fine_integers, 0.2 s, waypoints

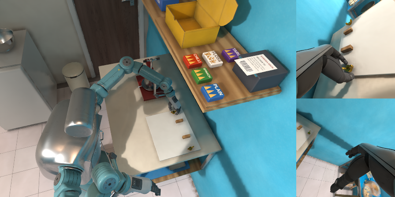R 470 -276 346, 0 0 -100, 100 0 0, 96, tips 15 -12 123, 21 106 124, 4 106 125. L 634 307 26, 0 0 -100, -76 65 0, 22, tips 15 -21 124, 15 -72 126, 6 -44 74. Base. Camera 503 -443 1144, -4 61 -80, 100 7 1
47025,-27565,34619,-22215,-22205,-1,9600,1503,-1201,12308,2122,10563,12425,404,10632,12533,63407,30656,2632,-13187,28502,32,2161,1479,-2128,12428,1510,-7218,12559,608,-4358,7434,0,0,0

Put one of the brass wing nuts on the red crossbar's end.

47082,-27500,34591,-22215,-22205,-1,9600,1500,-1198,12309,2123,10560,12426,403,10630,12534,63339,30749,2591,-13190,28501,32,1155,1485,-2787,12431,1515,-6358,12569,601,-4365,7450,12,-7,0
